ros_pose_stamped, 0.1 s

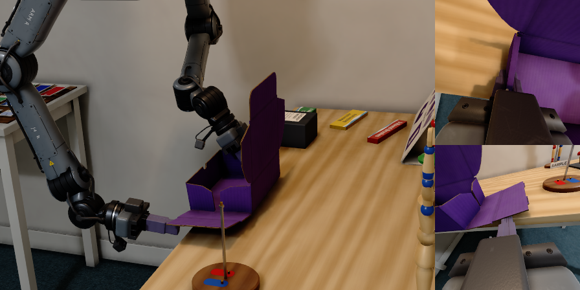R 187 -251 13, 98 14 -15, 14 -99 -2, 0. L 270 89 30, 57 -1 -82, 0 -100 1, 13. Base. Camera 810 -1533 730, -34 87 -35, 94 35 -5
right_pose: {position: {x: 0.1866, y: -0.2507, z: 0.0128}, orientation: {x: -0.758, y: -0.046, z: -0.648, w: 0.053}}
right_gripper: {position: 0.0000}
left_pose: {position: {x: 0.2702, y: 0.0889, z: 0.0296}, orientation: {x: 0.955, y: 0.002, z: 0.298, w: 0.004}}
left_gripper: {position: 0.0130}
base: {forward: 0.0000, left: 0.0000, turn_left: 0.000}

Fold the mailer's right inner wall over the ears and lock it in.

right_pose: {position: {x: 0.1900, y: -0.2419, z: 0.0414}, orientation: {x: -0.770, y: -0.096, z: -0.619, w: 0.120}}
right_gripper: {position: 0.0045}
left_pose: {position: {x: 0.2705, y: 0.0898, z: 0.0290}, orientation: {x: 0.954, y: 0.000, z: 0.299, w: 0.001}}
left_gripper: {position: 0.0037}
base: {forward: 0.0001, left: 0.0000, turn_left: 0.000}
